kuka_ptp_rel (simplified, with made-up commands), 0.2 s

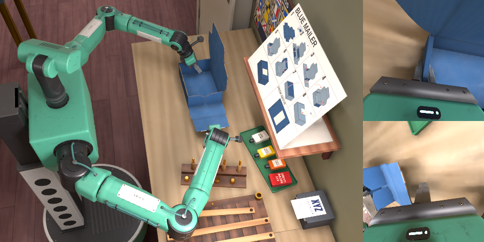R joints 80 39 -87 97 -86 56 -121, 632 -78 895, 13 54 -83, -7 -83 -55, 0. L joints 71 60 -77 99 70 -61 41, 674 335 880, 45 -17 -88, -5 -98 17, 9. Torso joints 589. Base. Camera 291 -955 2373, 12 55 -82, 97 -23 -1

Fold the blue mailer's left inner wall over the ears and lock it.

R: PTP_REL {A1 0.11, A2 0.20, A3 0.04, A4 0.42, A5 -0.06, A6 0.07, A7 0.28}
L: GRIP(0.0)
